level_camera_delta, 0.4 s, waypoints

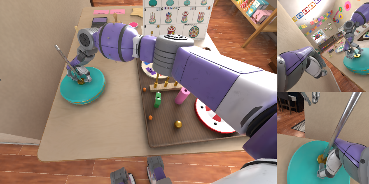R -269 436 315, 2 95 -32, -98 8 20, 19, tips 17 23 107, 18 69 108, 6 45 62, -10 43 55. L -472 296 207, 10 87 49, -17 50 -85, 10, tips 15 -34 125, 21 -60 126, 4 -59 125, -12 -60 122. Base. Head -18 59. Camera 1205, 0 86 51, 100 0 0

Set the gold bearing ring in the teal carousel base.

R500500500500500501502t500499500i500502500m500500500r500500500 L500500500500500500501t500500500i500500500m500500500r500500500 B499500500
